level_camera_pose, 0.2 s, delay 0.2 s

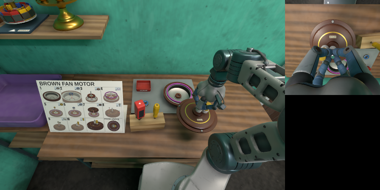R 281 535 370, 1 100 1, -70 0 71, 6, tips 0 -12 156, 13 0 156, 0 13 157, -12 0 157. Base. Head 9 51. Camera 1555, 0 78 63, 100 0 0
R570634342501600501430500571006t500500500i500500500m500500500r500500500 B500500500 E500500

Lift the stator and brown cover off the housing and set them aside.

R572642332500600500429500571000t500531476i456500459m500454456r546500456 E499500
